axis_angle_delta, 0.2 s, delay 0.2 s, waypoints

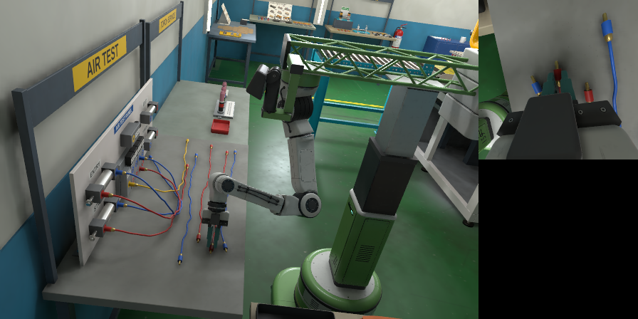R 574 310 22, 0 50 -87, 100 0 0, 14. Base. Camera 545 1331 953, -2 -87 -49, -99 -4 12

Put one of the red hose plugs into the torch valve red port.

position: 2.0 -1.8 4.3; rotation: 0.01 0.00 -1.00 9.8; gripper: 0.0
base: 0.0 0.0 0.0
